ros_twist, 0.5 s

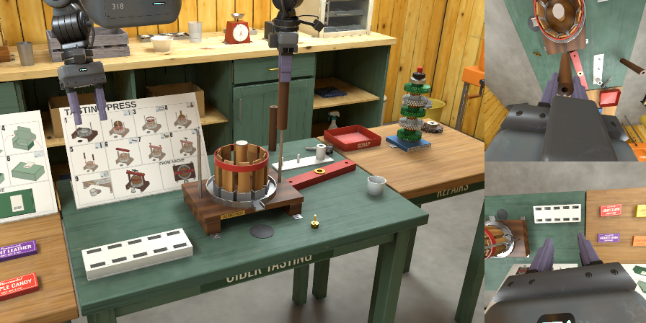R 506 -299 1125, 34 -1 -94, 0 -100 1, 47. L 555 221 1165, 0 0 -100, -88 48 0, 29. Base. Camera 1603 -569 1518, -77 48 -42, 53 85 1

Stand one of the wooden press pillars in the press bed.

right_twist: {linear: {x: 0.000, y: 0.000, z: 0.000}, angular: {x: 0.00, y: 0.00, z: 0.00}}
right_gripper: {position: 0.047}
left_twist: {linear: {x: -0.001, y: 0.000, z: -0.157}, angular: {x: 0.00, y: 0.00, z: 0.00}}
left_gripper: {position: 0.000}
cmd_vel: {linear: {x: 0.000, y: 0.000}, angular: {z: 0.000}}
